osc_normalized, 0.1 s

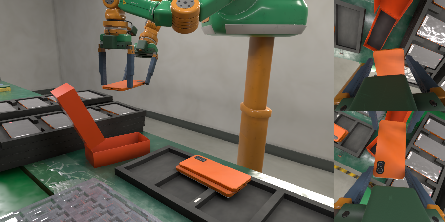R 379 105 196, 25 52 -81, 91 -41 1, 75. L 430 216 207, 3 1 -100, 91 -41 2, 80. Camera 317 967 331, -5 -96 -27, -100 5 1

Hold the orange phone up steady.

[0.000, 0.000, 0.000, 0.000, 0.000, 0.000, -0.61, -0.026, 0.002, 0.078, 0.011, -0.004, -0.014, -1.00]
